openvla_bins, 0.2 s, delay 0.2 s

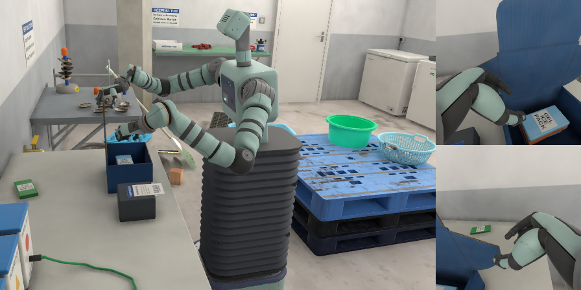R -450 -157 1567, 5 88 -48, -99 -2 -12, 21, tips 12 16 104, 13 63 105, 6 37 62. L -310 -22 1332, -29 45 84, 93 -7 36, 25, tips 13 -12 105, 13 -63 105, 5 -36 62. Base. Camera 668, 6 -93 -36

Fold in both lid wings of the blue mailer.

128 128 128 128 128 128 66 128 128 128 128 128 128 128 128 128 128 124 94 134 123 129 68 128 128 128 128 126 128 128 129 128 128 128 128
